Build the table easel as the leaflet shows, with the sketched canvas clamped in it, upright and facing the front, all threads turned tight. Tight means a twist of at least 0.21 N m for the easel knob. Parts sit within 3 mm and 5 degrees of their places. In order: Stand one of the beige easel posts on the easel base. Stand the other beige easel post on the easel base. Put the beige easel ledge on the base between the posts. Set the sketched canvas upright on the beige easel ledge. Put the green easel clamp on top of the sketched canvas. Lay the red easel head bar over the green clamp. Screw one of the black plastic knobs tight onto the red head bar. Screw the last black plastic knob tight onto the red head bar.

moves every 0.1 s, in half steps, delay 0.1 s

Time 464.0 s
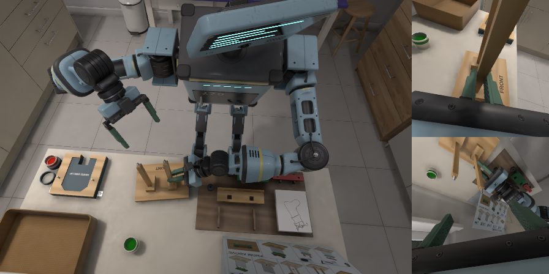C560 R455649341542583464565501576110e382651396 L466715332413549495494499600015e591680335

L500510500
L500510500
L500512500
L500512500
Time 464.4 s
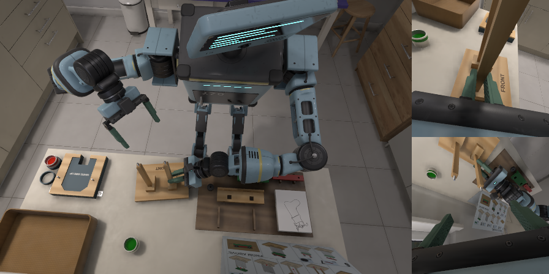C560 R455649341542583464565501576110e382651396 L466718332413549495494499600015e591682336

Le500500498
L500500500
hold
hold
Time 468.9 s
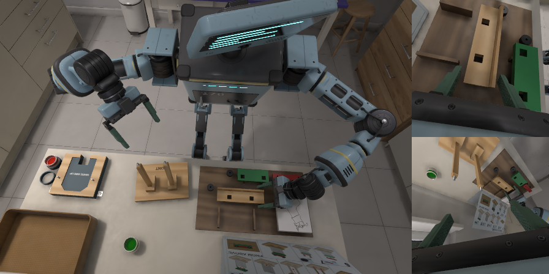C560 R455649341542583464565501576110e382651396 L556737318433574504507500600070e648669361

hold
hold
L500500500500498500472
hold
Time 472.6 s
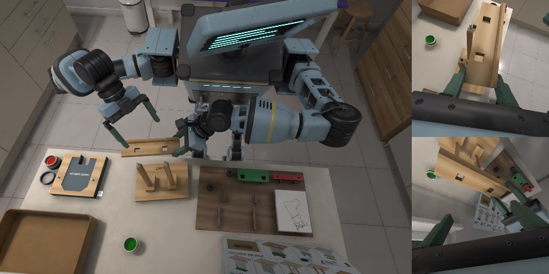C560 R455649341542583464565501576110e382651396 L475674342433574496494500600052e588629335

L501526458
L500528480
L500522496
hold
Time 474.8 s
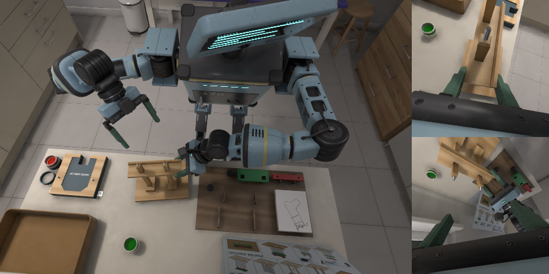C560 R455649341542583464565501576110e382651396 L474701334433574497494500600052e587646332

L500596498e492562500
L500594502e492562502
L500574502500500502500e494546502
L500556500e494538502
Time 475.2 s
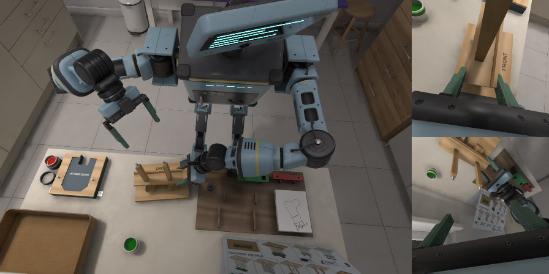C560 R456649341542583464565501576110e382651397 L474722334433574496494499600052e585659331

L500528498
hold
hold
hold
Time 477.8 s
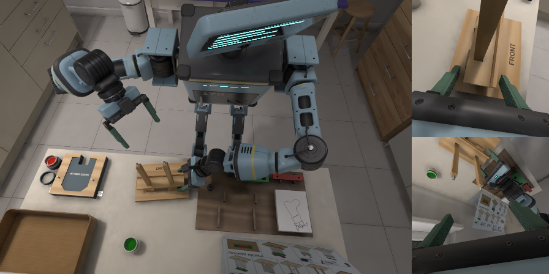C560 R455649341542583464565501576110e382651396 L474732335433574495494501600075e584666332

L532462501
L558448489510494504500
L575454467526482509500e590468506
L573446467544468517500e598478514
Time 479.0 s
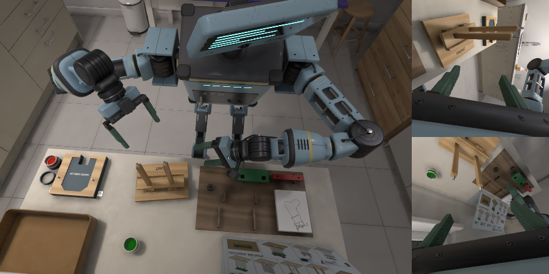C560 R455649341542583464565501576110e382651396 L496686344413546515458412523075e621655339

L502470518
L498494504504500500500
hold
hold
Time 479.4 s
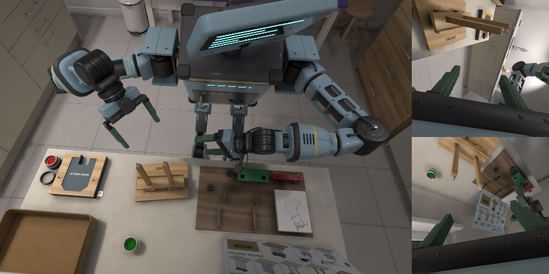C560 R455649341542583464565501576110e381651397 L497680347411543518458410508075e623652340

hold
hold
L502502500
hold
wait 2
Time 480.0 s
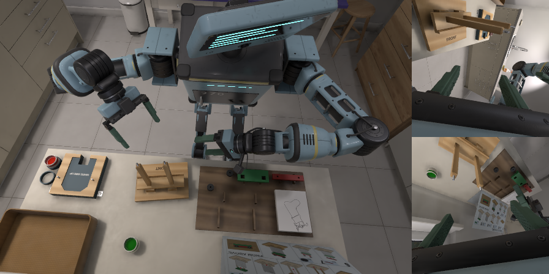C560 R455649341542583464565501576110e382651397 L497680347411543518458410509075e623653340

B500501500
B500504501
B500508502
B501512503
B501515504
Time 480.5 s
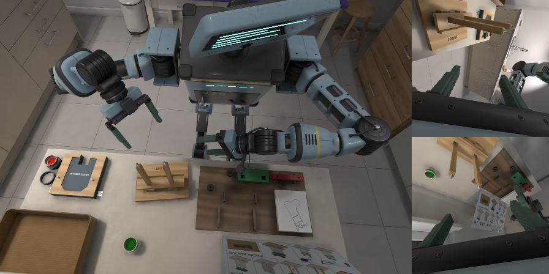C560 R459649341543583464564501577110e385651396 L501680347411543517458410509075e627653340

B501519504
B501523505
B502526506
B502529507
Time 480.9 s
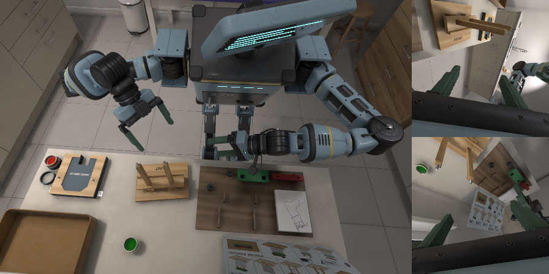C560 R470649338543583464563501578110e395651392 L511680345411543516458410508075e638653340

B502532508
B502534508
B502535508
B502536508
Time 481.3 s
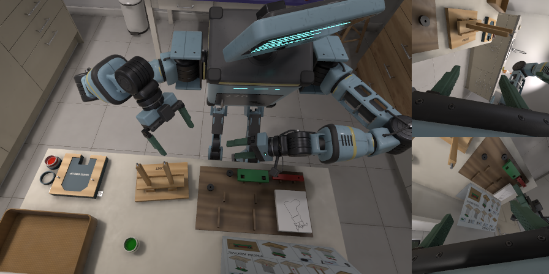C560 R487649335544583466561501579110e410651387 L528680343411543514458410507075e654653341

B502538509
B502539509
B502538509
B502538509
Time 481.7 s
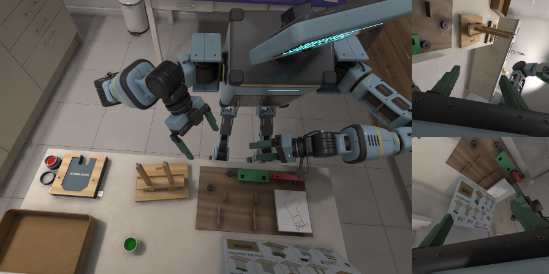C560 R504649332545583467559501581110e424651383 L545680341410543512458410506075e669653342

B502537509
B502536509
B501535508
B501532507
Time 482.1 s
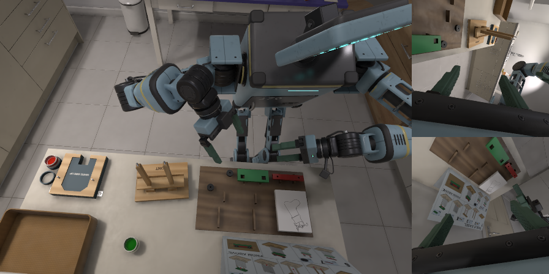C560 R522649330546583468557501582110e441651379 L563680340410543509458410505075e687653344

B502530507
B502527507
B501525506
B501521505
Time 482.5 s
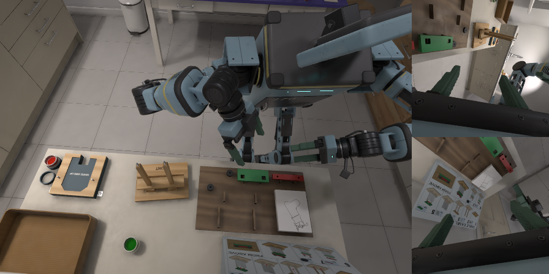C560 R539649328546583469555501583110e459651375 L580680339410543507458410504075e705653347

B501518504
B501514503
B501510502
B500505501
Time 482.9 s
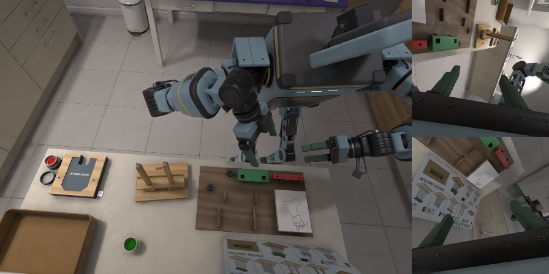C560 R546649328546583469554501584110e466651373 L587680339410543506458410503075e713653348

hold
hold
hold
hold
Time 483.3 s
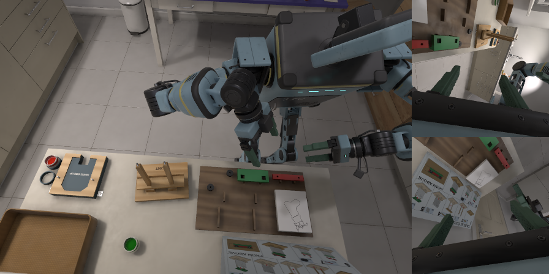C560 R546649328547583469554501584110e466651373 L587680339410543506457410503075e713653348

hold
hold
hold
L512516476
L523534452
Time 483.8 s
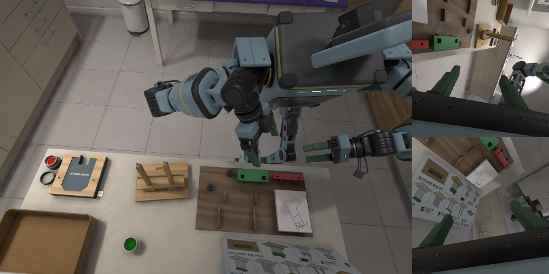C560 R546649328547583469554501584110e466651373 L587680339410543506457410504075e713655348

L529546433
L531550427
L533552425
L533552425
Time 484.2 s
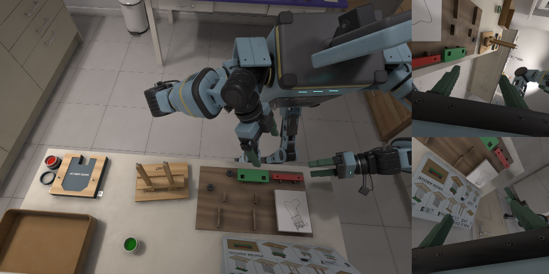C560 R546649328547583469554501584110e466651373 L592689326410543506457410503075e714665350

L533552427500498500500
L531550429
L527542439
L521532452
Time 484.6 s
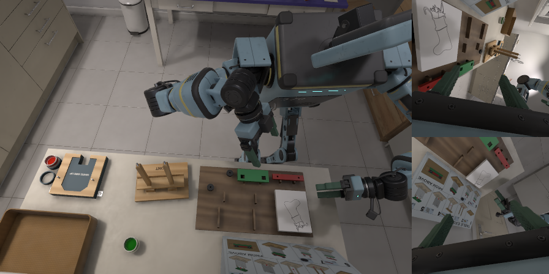C560 R546649328547583469554501584110e466651373 L600701308410543506457410503075e712677351

L511518474
L502506492500500502500
L500500500
hold
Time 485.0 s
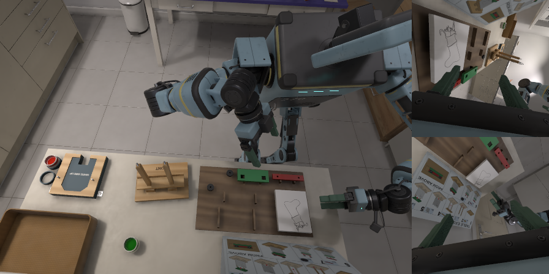C560 R546649328547583469554501584110e466651373 L602705303409542506458409503075e710679351

hold
hold
L498532498502500500535
L496564498
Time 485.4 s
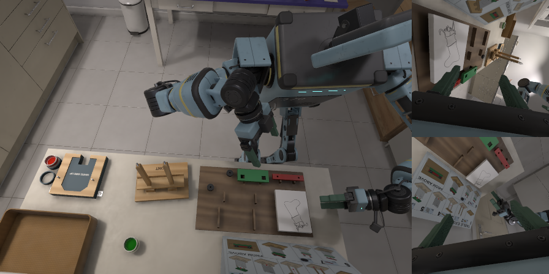C560 R546649328547583469554501584110e466651373 L602705303409542505458409503075e710679351

L494582498
L492580498500502500500
L486566500
L480546500
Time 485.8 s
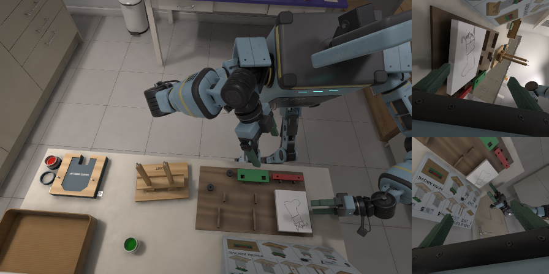C560 R546649328547583469554501584110e466651373 L600722303409542507458409502110e706687352

L476524500
L476508500
L484502502
hold
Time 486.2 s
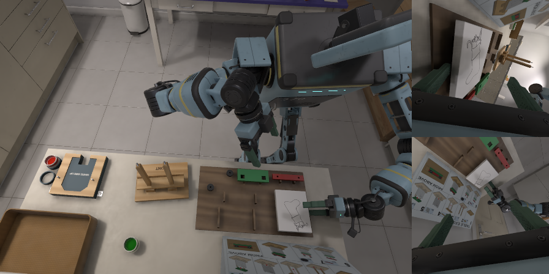C560 R546649328547583469554501584110e466651373 L596726303409542507458409502110e702691351

hold
hold
L500498500500500500460
L500498500500500500460
L500500500500500500460
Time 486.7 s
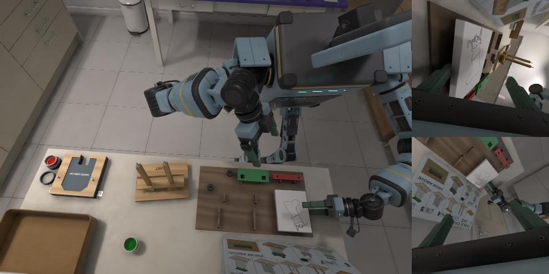C560 R546649328547583469554501584110e466651373 L595726303409542507458409502096e701691351

L500500500500500500460
L500500500500500500460
L500500500500500500460
L500500500500500500464
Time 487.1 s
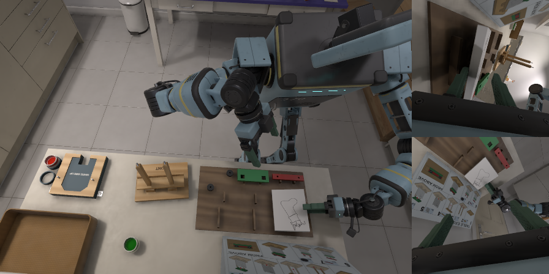C560 R546649328547583469554501584110e466651373 L595726303409542507458409502031e702691351

hold
hold
hold
L500480498
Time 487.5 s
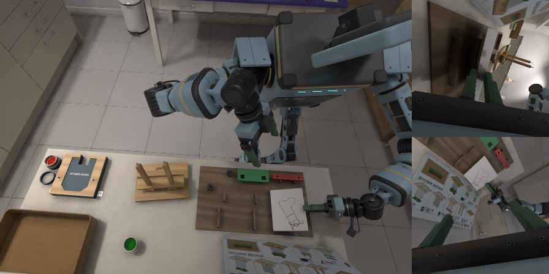C560 R546649328547583469554501584110e466651373 L595726303409542507458409502015e702691351

L500444498500500500494
L510412508494502502500
L526402525484506506500
L541410535460512515500e563476531
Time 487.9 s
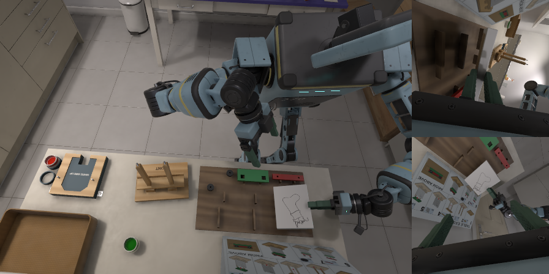C560 R546649328547583469554500584110e466651373 L597713304409542506459409506015e705685350

L545432539432522523500
L543454539413524530500
L539466537407522530500
L539466537403518528500
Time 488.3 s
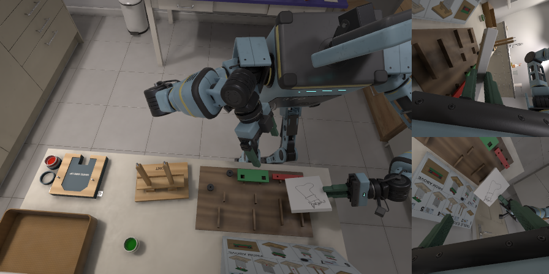C560 R546649328547583469554501584110e466651374 L606700313404527501478420557015e717686360

L541466537400512526500
L543466539404508526500
L547464543406504524500
L539470535428500517500
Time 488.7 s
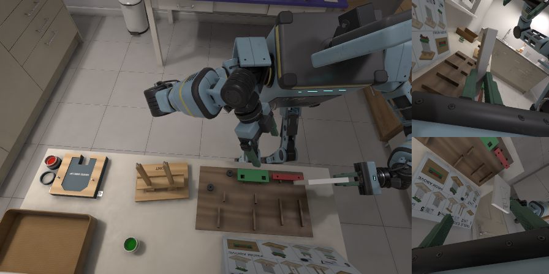C560 R546649328547583469554500584110e466651374 L616692321400507496494476597015e723699376

L518484518464498509500
hold
hold
L500500498
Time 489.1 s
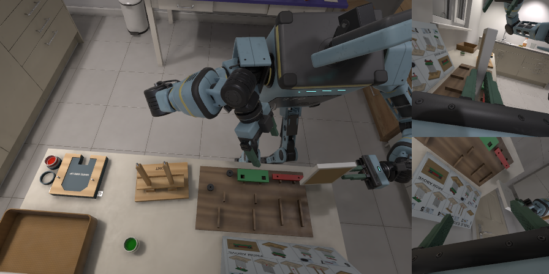C560 R546649328547583469554501584110e466651374 L620689324400500494494500600015e725703384

hold
hold
B500499500
B499496500
B498493500
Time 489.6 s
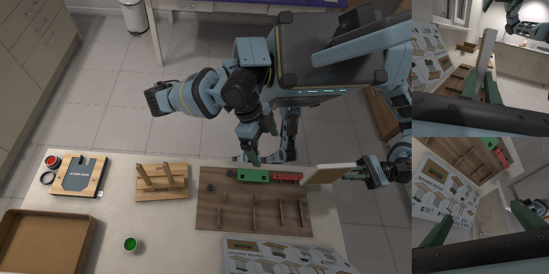C560 R546649328547583469554501584110e465651374 L619689324400500494494500600015e724703384

B498491500
B498489500
L500500500 B497486501
B496483501
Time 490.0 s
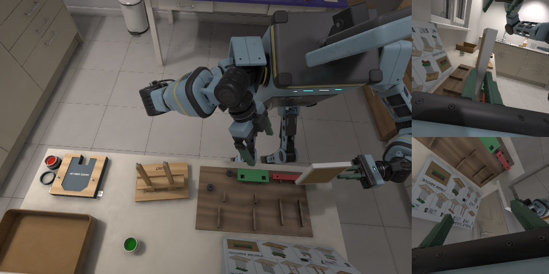C560 R542649328547583469554501584110e462651374 L615689325400500494494500600015e721703385

B496481500
B496479500
B495477501
B494475501
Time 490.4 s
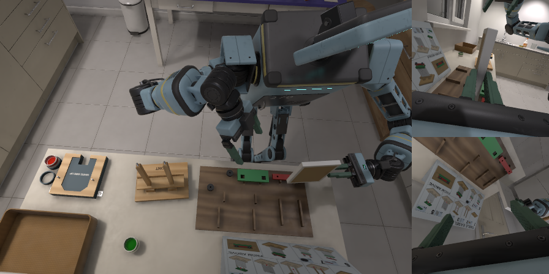C560 R533649330547583469554501584110e454651375 L607689326400500494494500600015e713703386

B494473500
B493471500
B493469501
B493467501
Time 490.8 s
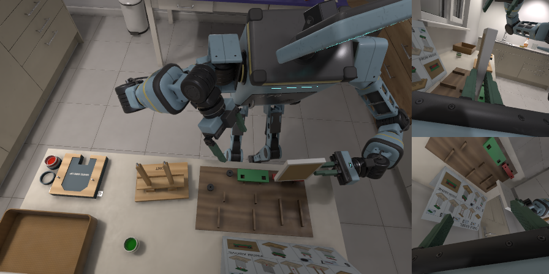C560 R521649332547583470554501584110e442651377 L595689328400500494494500600015e702703388

B493466501
B492465501
B492463501
B492462501
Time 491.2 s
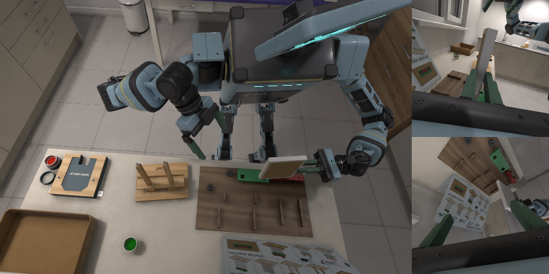C560 R507649334547583470554501584110e428651379 L580689331400500493493500600015e687703391

B492462501
B491461501
B491461501
B491460501
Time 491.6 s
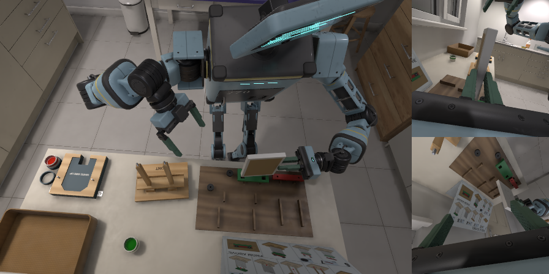C560 R488649337547583470553501585110e406651382 L561689334400500493493500600015e666703395

B491460500
B491460500
B491460501
B491461501
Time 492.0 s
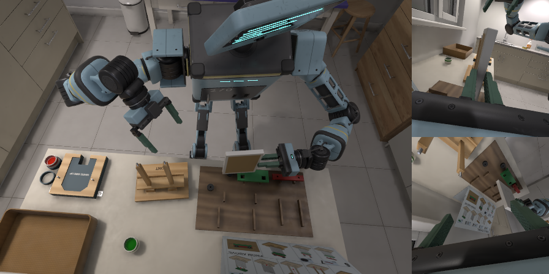C560 R472649339547583470553501585110e393651384 L545689336400500493493500600015e652703397

B492461501
B492461501
B492462501
B492463501
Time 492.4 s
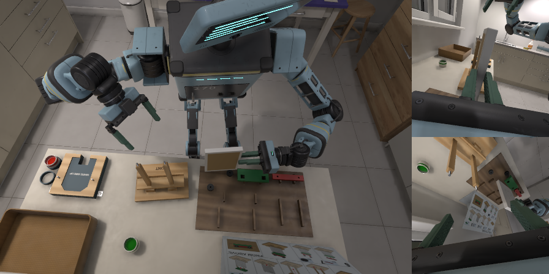C560 R453649342547583470553501585110e372651386 L527689339400500493493500600015e631703401

B492465501
B492466501
B493467501
B493469501
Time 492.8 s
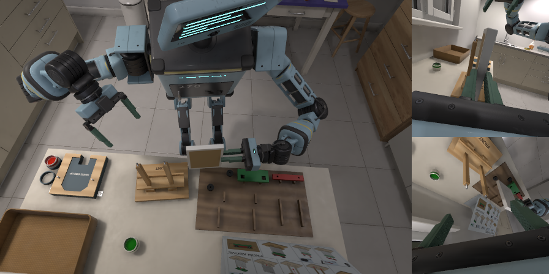C560 R438649344547583470553501585110e357651388 L512689342400500492492500600015e616703403

B493470500
B494472500
B495475501
B495477501
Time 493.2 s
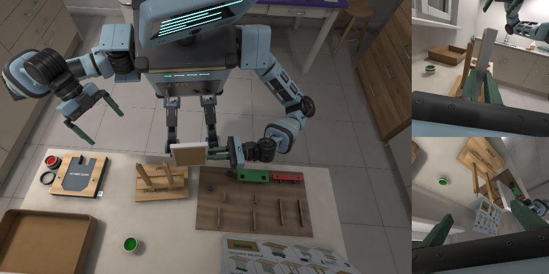C560 R426649346547583470553501585110e345651390 L499689343400500492492500600015e604703405

B495479500
B496481500
B496483500
B497485501
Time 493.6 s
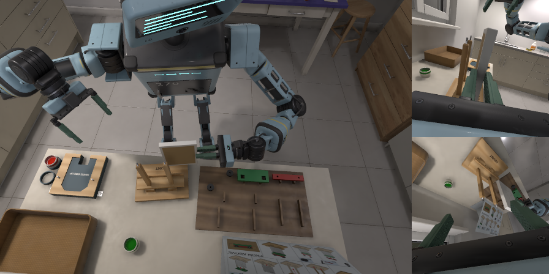C560 R417649347547583470553501585110e336651391 L491689345400500492492500600015e595703407

B497488501
B498491500
B499494500
B499496500
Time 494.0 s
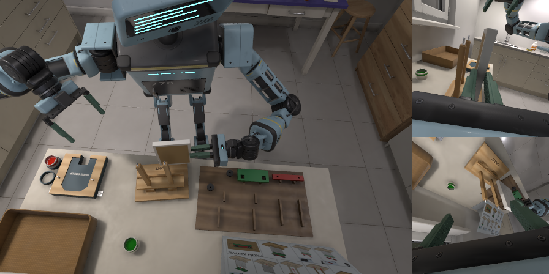C560 R413649347547583470553501585110e332651391 L487689345400500492492500600015e591703407

hold
hold
hold
hold
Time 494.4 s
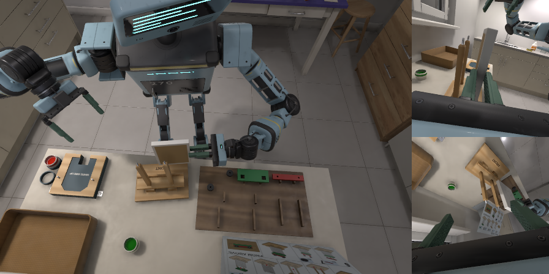C560 R413649348547583470553501585110e331651391 L486689345400500492492500600015e590703408

hold
hold
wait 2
L482516488
L462532479
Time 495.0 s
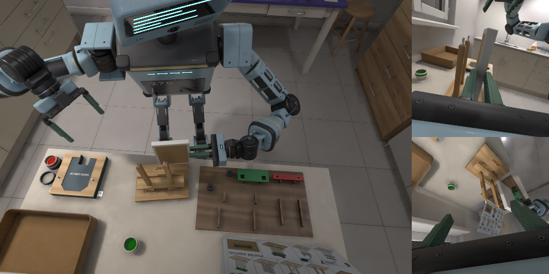C560 R413649347547583470553501585110e331651391 L486689345400500492492500600015e590703408

L447542471
L445546467
L453542471500500502500
L464534479
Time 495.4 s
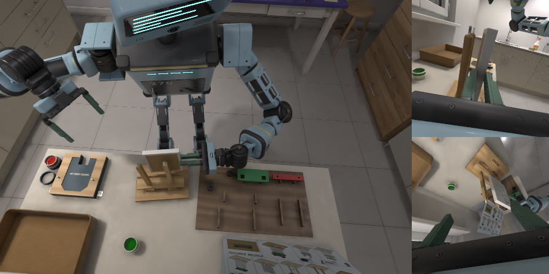C560 R413649347547583470553501585110e331651391 L475699339400500492492500600015e578711401

L474530487
L484522490
L494514496
hold
